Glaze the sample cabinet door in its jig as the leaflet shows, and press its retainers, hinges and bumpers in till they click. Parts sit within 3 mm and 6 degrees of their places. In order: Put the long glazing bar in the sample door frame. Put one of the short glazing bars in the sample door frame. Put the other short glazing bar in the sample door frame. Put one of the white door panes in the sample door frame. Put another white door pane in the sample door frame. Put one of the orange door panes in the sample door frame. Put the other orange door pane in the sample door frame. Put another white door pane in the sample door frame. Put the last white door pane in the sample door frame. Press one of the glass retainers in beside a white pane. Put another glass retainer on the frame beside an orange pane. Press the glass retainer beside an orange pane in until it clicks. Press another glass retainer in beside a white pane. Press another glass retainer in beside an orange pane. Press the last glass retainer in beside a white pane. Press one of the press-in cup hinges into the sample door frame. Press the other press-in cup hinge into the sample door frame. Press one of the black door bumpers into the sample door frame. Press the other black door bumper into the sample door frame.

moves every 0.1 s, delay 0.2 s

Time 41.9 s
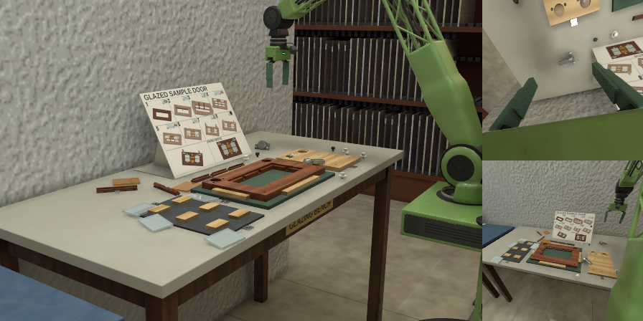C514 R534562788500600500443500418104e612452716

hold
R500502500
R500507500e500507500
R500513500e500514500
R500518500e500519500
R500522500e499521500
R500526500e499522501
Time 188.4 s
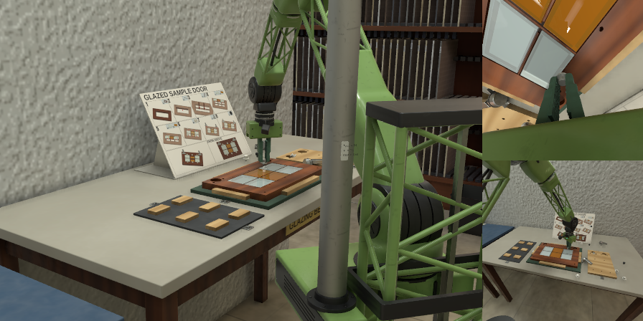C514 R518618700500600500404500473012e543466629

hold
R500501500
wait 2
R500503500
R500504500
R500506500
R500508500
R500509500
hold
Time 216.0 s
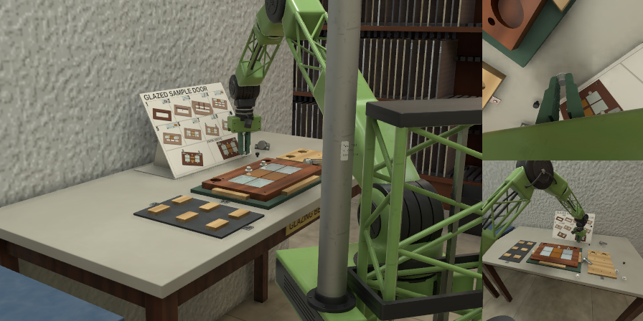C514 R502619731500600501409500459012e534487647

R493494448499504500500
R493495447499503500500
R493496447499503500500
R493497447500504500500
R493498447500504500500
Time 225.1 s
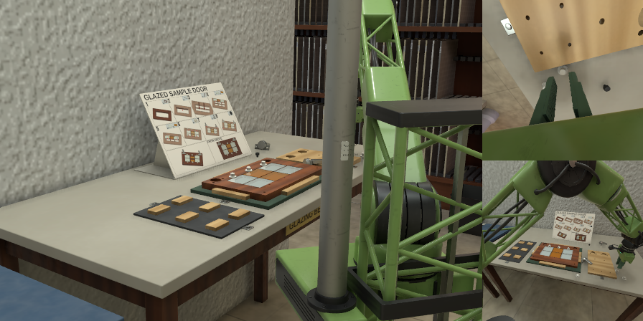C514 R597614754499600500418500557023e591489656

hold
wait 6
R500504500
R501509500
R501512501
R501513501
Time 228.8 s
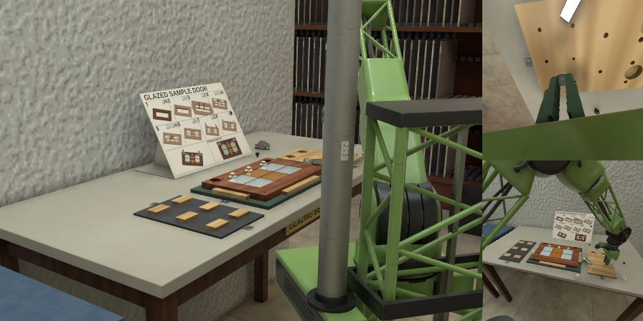C514 R584613735500600501409500541012e583476646

R472497459500484501500
R471498459499484501500
R471500460499484500500
R471501460499485500500
R472501460500485500500
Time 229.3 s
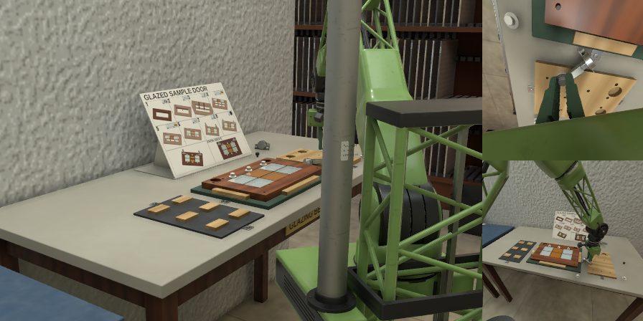C514 R568611713500600501401500513012e574464633

R472502459500485500500
R472503460499486500500
R476505466499489500500
R480507473499492500500
R486506480499494501500
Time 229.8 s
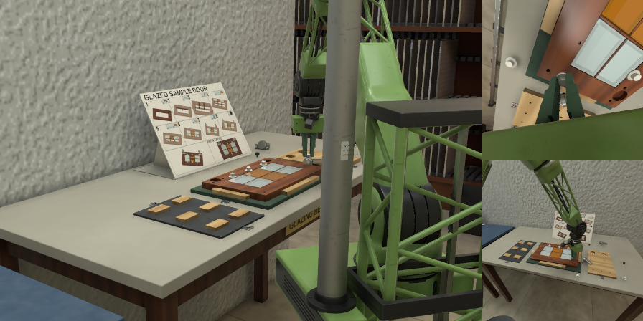C514 R553612691500600501401500484012e564456622

R491506487500496501500
R496505493500497500500
R497504497
hold
R500501500
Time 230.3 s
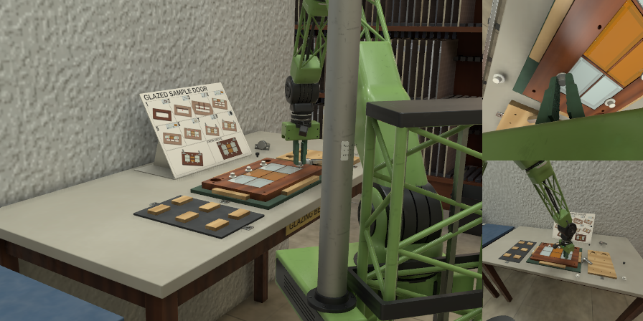C514 R546615681500600500404500474012e559455619

hold
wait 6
R500502500
R499504500
R499505500
R500504499
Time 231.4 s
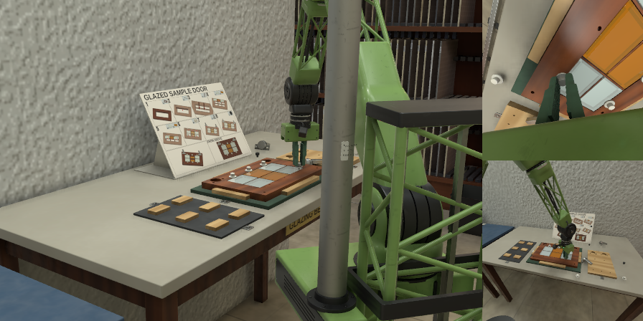C514 R546616681500600500404500473012e559456620

R501504499
R500505500
R500505500
R500503500
hold
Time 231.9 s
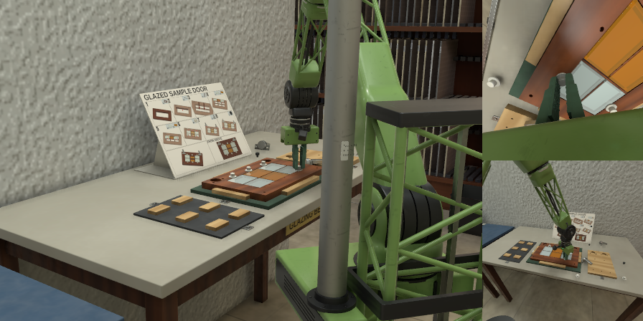C514 R545619681500600500404500473012e559457621

hold
R500503500
R500505500
R500506500
R500507500
R500508500
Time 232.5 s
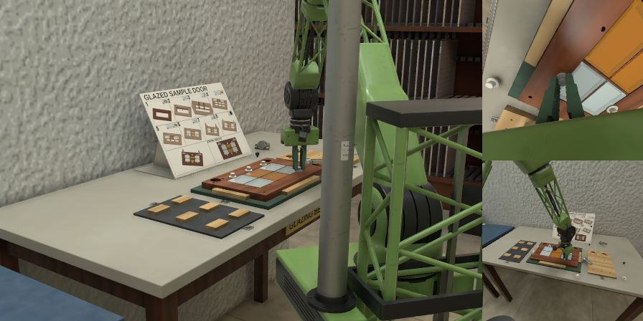C514 R546620681500600500404500473012e558457622

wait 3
R499505500
R499503500
R500500500
R500499500
hold
R499498500
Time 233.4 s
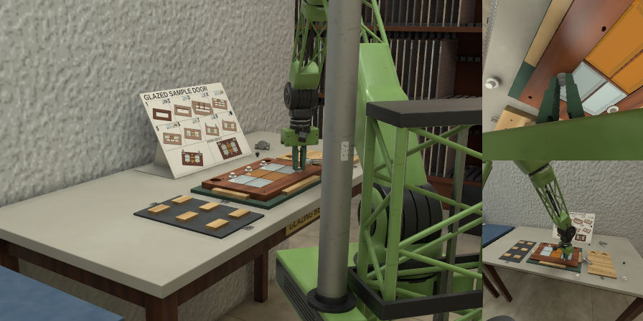C514 R546620681500600500404500473012e559457622

hold
hold
R500500500
hold
hold
hold
R500500499500500500511
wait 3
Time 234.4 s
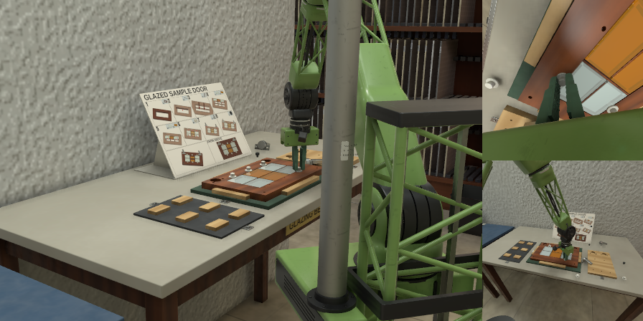C514 R545620681500600500404500473012e558457622

hold
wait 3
R500493501
R500486501
R500482500
R500482500
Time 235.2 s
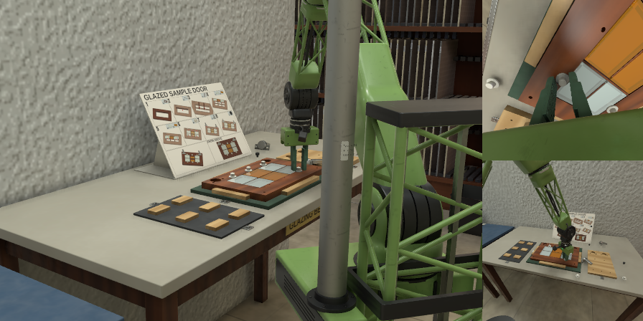C514 R545619681500600500404500473023e559457621

R500488500
hold
hold
hold
B500500499
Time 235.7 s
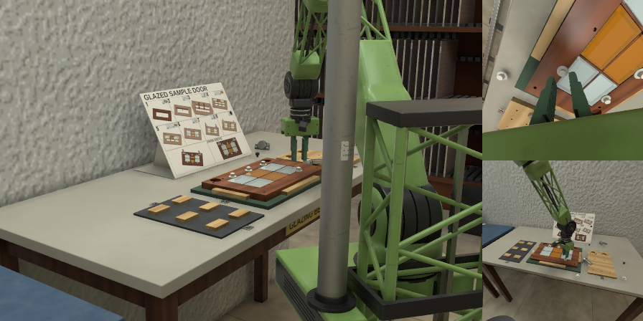C514 R545612681500600500404500473023e560453617

B500500490
B500500477
B500500470
B500500477
R499500500
hold
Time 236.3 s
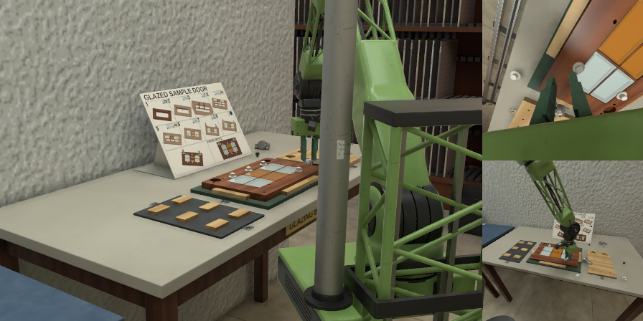C514 R556612683500600500402500479023e566453618

hold
hold
hold
R503494503
R507489509
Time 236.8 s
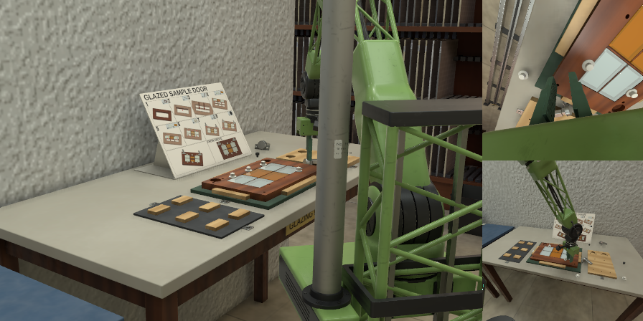C514 R558612683500600500402500480023e568453618

R514488518
R521490527500499500500
R527493535
R530496539500499500500
R531500541
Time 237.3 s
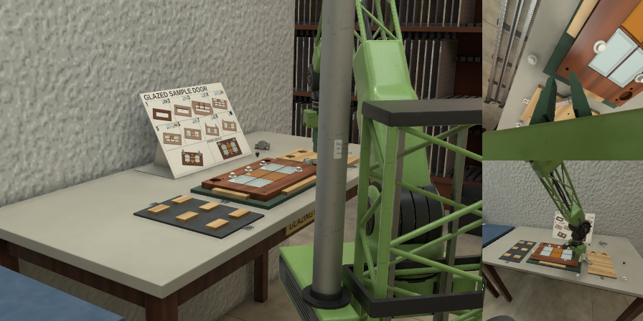C514 R565606693500600500402500480023e572453619

R532501541500499500500
R531502541
R531503541501499500500
R531504540501498500500
R532505540
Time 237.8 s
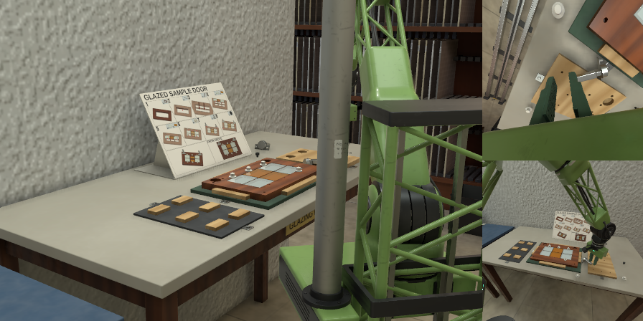C514 R582606715500600499402499478023e581462630

R531506541500499499500
R531506541
R530507541501499500500
R530508539501499500500
R526508534
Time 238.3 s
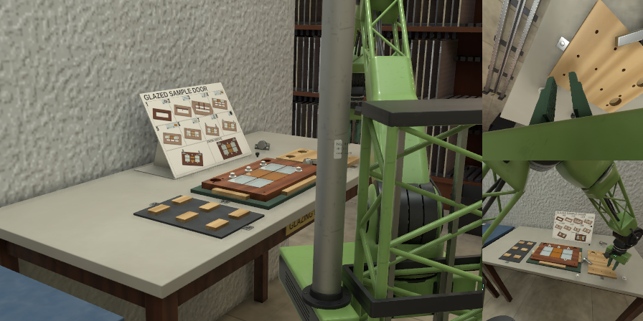C514 R599609737500600499403500476023e591475644

R521507528501499500500
R515506520
R510505513
R506504507
R503503504
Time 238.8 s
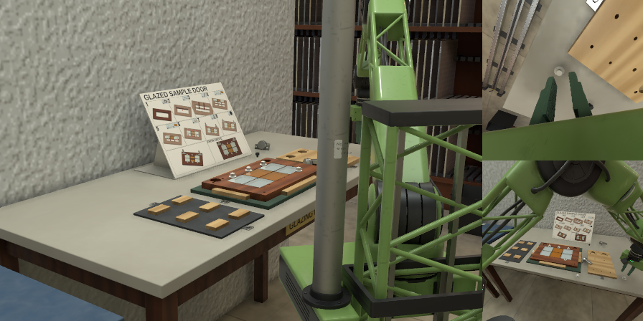C514 R611613752499600500403499474023e599487655

hold
hold
R500500500
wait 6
R500504500
R501508500
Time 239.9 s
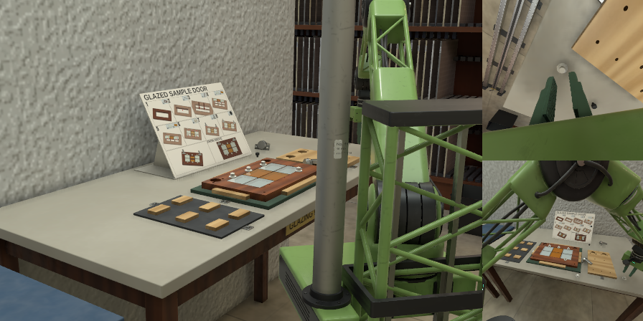C514 R612614754500600500403500474023e600490656

R501512500
R500513500
R500515500
R500516500
R500514500
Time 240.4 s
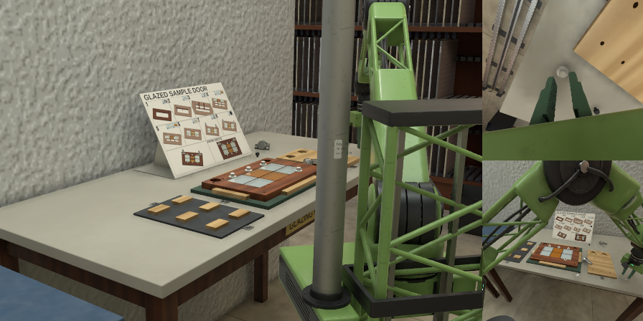C514 R612619754500600500403500474023e600492658

R500510500
R500506500
hold
R500501500
R500500500499500500477
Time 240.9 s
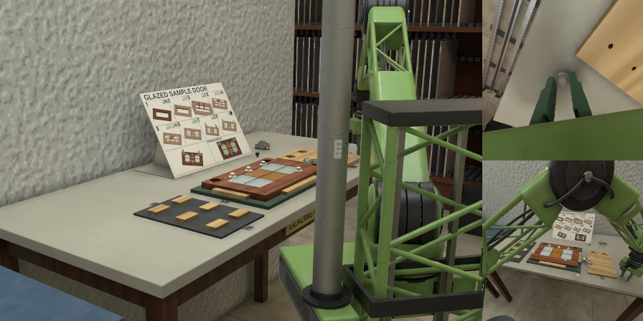C514 R612625754500600500403500474023e600495660

hold
hold
hold
hold
hold
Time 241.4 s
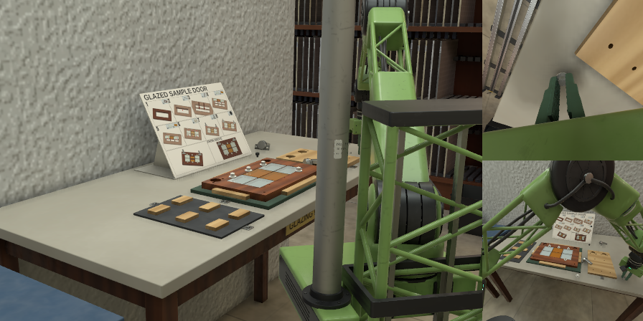C514 R612625754500600499403500474012e600495660

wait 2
R498493498
R495486494
R488480486
R481479477
R473480469
